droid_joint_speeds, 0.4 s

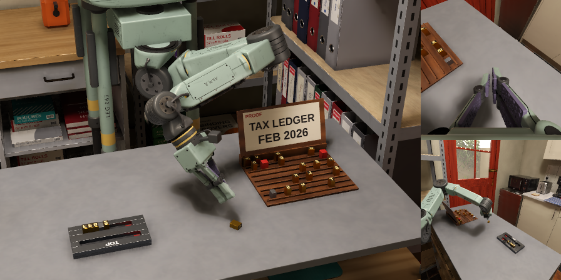R joints -51 115 86 123 105 98 -117, 726 13 77, 49 45 -75, 71 -71 3, 5. Torso joints 598. Base. Camera 1943 -467 998, -81 29 -51, 34 94 0

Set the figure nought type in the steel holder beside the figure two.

[-0.03, -0.24, -0.21, -0.76, -0.71, -0.05, 0.98, 0.80, 0.000, 0.000, 0.000, 0.000]
